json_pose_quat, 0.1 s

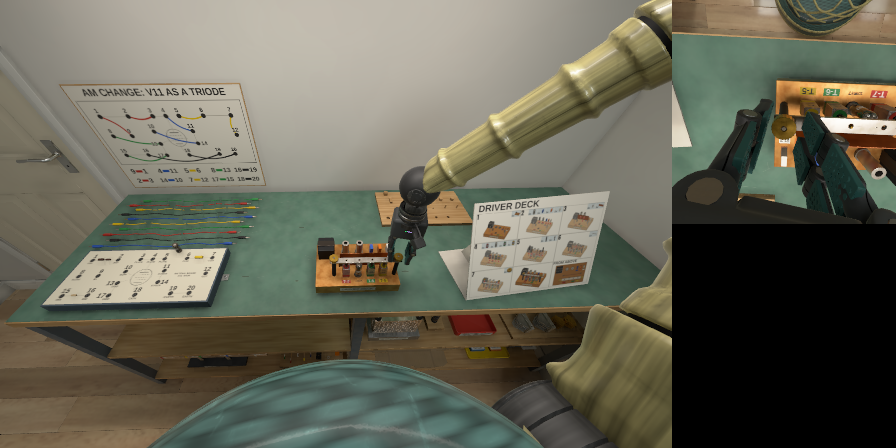R 504 -274 147, 0 0 -100, 40 92 0, 34. Base. Camera 131 -16 680, 69 -13 -71, -19 -98 0
{"arm": {"position": [0.504, -0.274, 0.147], "rotation": [0.002, -0.203, -0.979, 0.001], "gripper": 0.034}, "base": [0.000, 0.000, 0.000]}

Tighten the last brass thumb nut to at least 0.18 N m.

{"arm": {"position": [0.500, -0.272, 0.174]}}
